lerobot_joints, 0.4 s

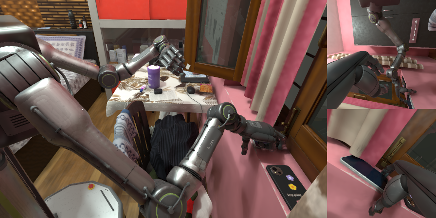R joints 18 41 100 -2 -79 52, 681 -610 893, 25 -25 -94, 66 -66 35, 109, tips 18 -8 148, 28 118 150, 9 120 150, -12 48 79, -25 46 71. L joints 59 -11 67 88 -95 -111, 616 -222 1101, 9 -89 -46, 85 31 -43, 38, tips 18 -28 148, 25 -84 149, 5 -83 149, -15 -84 145, -33 -87 130. Torso joints 718. Camera 72 -736 1400, 55 63 -55, 75 -66 0
{"right_j1.pos": 18.3, "right_j2.pos": 41.0, "right_j3.pos": 100.1, "right_j4.pos": -2.3, "right_j5.pos": -79.0, "right_j6.pos": 51.5, "right_grip.pos": 96, "right_thumb_x.pos": 18.0, "right_thumb_y.pos": -7.9, "right_thumb_z.pos": 148.4, "right_index_x.pos": 28.2, "right_index_y.pos": 118.5, "right_index_z.pos": 149.6, "right_middle_x.pos": 8.7, "right_middle_y.pos": 120.1, "right_middle_z.pos": 149.9, "right_ring_x.pos": -11.9, "right_ring_y.pos": 47.8, "right_ring_z.pos": 78.5, "right_little_x.pos": -25.4, "right_little_y.pos": 46.1, "right_little_z.pos": 71.1, "left_j1.pos": 58.6, "left_j2.pos": -10.6, "left_j3.pos": 66.6, "left_j4.pos": 87.8, "left_j5.pos": -94.7, "left_j6.pos": -110.8, "left_grip.pos": 33, "left_thumb_x.pos": 18.0, "left_thumb_y.pos": -27.9, "left_thumb_z.pos": 148.3, "left_index_x.pos": 24.9, "left_index_y.pos": -83.7, "left_index_z.pos": 148.9, "left_middle_x.pos": 5.0, "left_middle_y.pos": -83.5, "left_middle_z.pos": 149.1, "left_ring_x.pos": -14.8, "left_ring_y.pos": -84.0, "left_ring_z.pos": 144.6, "left_little_x.pos": -33.0, "left_little_y.pos": -86.8, "left_little_z.pos": 129.8, "t1.pos": 718.3}

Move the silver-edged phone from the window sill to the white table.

{"right_j1.pos": 16.7, "right_j2.pos": 40.5, "right_j3.pos": 104.3, "right_j4.pos": -2.4, "right_j5.pos": -82.2, "right_j6.pos": 51.8, "right_grip.pos": 93, "right_thumb_x.pos": 17.9, "right_thumb_y.pos": -8.8, "right_thumb_z.pos": 147.8, "right_index_x.pos": 28.2, "right_index_y.pos": 116.8, "right_index_z.pos": 150.6, "right_middle_x.pos": 7.7, "right_middle_y.pos": 114.9, "right_middle_z.pos": 149.8, "right_ring_x.pos": -11.9, "right_ring_y.pos": 47.8, "right_ring_z.pos": 78.6, "right_little_x.pos": -24.6, "right_little_y.pos": 46.1, "right_little_z.pos": 70.5, "left_j1.pos": 58.7, "left_j2.pos": -10.6, "left_j3.pos": 66.6, "left_j4.pos": 87.8, "left_j5.pos": -94.7, "left_j6.pos": -110.8, "left_grip.pos": 33, "left_thumb_x.pos": 18.1, "left_thumb_y.pos": -28.0, "left_thumb_z.pos": 148.3, "left_index_x.pos": 24.8, "left_index_y.pos": -84.0, "left_index_z.pos": 148.7, "left_middle_x.pos": 4.9, "left_middle_y.pos": -83.4, "left_middle_z.pos": 149.1, "left_ring_x.pos": -14.8, "left_ring_y.pos": -83.9, "left_ring_z.pos": 144.7, "left_little_x.pos": -32.9, "left_little_y.pos": -86.4, "left_little_z.pos": 129.8, "t1.pos": 718.3}
